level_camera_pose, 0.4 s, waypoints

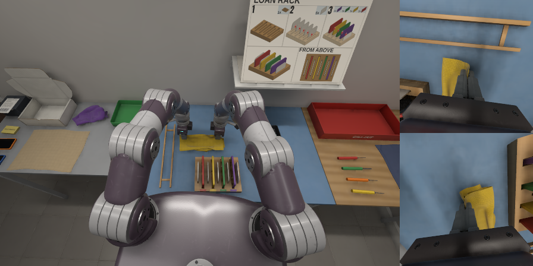R 99 830 507, -1 100 -3, -8 -3 -100, 3. L -86 831 511, -1 100 -8, 8 8 99, 6. Base. Head 5 57. Camera 1678, 0 84 54, 100 0 0
R525707377499600497492497400003 L479708378499600492508508599006 B500500500 E500500

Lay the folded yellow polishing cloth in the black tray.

R524702374500600499492499400001 L478703376500600496508504600000 B499500500 E501500
